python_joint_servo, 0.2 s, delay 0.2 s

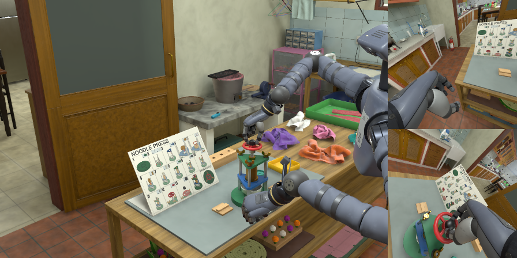R joints 110 50 -115 123 59 -61 75, 511 -162 286, 0 -1 -100, 99 15 0, 10, tips 17 30 124, 15 65 125, 7 45 63, -10 42 56, -22 42 51. L joints -19 73 10 130 58 -52 58, 441 300 235, 7 -42 -91, -99 -17 0, 15, tips 15 -26 124, 15 -68 125, 7 -43 74, -10 -40 66, -22 -39 59. Torso joints 787. Base. Camera 317 1412 978, 25 -89 -37, -97 -26 -3
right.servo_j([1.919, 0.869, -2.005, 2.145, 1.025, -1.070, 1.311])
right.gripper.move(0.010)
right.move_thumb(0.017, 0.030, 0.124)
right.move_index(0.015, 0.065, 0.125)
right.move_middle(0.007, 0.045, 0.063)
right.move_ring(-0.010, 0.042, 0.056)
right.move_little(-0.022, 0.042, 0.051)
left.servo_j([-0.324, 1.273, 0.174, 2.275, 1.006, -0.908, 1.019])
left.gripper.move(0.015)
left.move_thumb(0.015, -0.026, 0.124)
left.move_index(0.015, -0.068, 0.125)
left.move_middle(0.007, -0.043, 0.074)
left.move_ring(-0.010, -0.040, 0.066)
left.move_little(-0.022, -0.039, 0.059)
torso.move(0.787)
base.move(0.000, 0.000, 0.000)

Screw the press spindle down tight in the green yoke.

right.servo_j([1.856, 0.580, -1.926, 2.013, 1.166, -1.661, 2.174])
right.gripper.move(0.000)
right.move_thumb(0.016, 0.043, 0.121)
right.move_index(0.016, 0.054, 0.122)
right.move_middle(0.007, 0.044, 0.063)
right.move_little(-0.021, 0.042, 0.051)
left.servo_j([-0.321, 1.274, 0.175, 2.276, 1.008, -0.910, 1.021])
left.move_middle(0.007, -0.044, 0.074)
left.move_little(-0.021, -0.039, 0.059)
torso.move(0.786)
